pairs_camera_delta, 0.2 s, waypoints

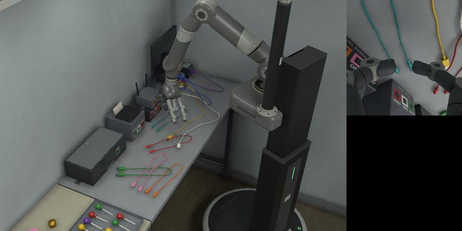R -28 -21 2446, -9 86 50, 49 48 -73, 23, tips 0 -25 158, 30 124 157, 0 22 160, -30 125 157. Base. Camera 1523, 1 -80 -60

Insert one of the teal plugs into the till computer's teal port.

position x=-21 y=+31 z=-20 rotation rx=-0.8 ry=-5.5 rz=-4.1 grip=+1 thumb thumb_x=+0 thumb_y=+0 thumb_z=+1 index index_x=+0 index_y=+0 index_z=+0 middle middle_x=+0 middle_y=+0 middle_z=+0 ring ring_x=+0 ring_y=+0 ring_z=-1 | base forward=+0 left=+0 turn_left=+0.0
